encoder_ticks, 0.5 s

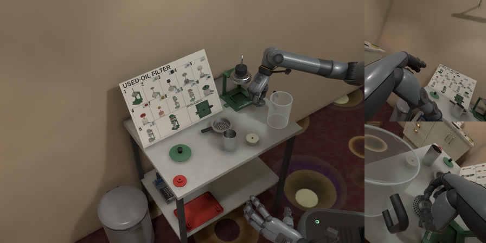R joints -1 43 7 105 72 -81 -46, 484 -373 791, -4 1 -100, 60 80 -1, 7, tips 16 29 107, 25 60 109, 6 45 64, -13 42 57. L joints -31 59 7 112 -19 37 132, 455 295 991, 23 -92 -31, -92 -10 -38, 96, tips 17 13 122, 29 -106 123, 6 -107 125, -18 -107 121. Torso joints 614. Base. Camera 558 924 1978, 15 -69 -71, -99 -16 -6
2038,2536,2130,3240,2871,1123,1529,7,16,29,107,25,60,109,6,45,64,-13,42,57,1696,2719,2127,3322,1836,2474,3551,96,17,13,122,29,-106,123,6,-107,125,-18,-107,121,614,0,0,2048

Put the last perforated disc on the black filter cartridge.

2073,2572,2204,3354,2842,1079,1798,0,18,37,105,24,52,105,6,44,64,-13,41,57,1696,2719,2127,3322,1836,2474,3551,96,17,13,122,29,-106,124,6,-107,125,-18,-107,121,614,0,0,2048
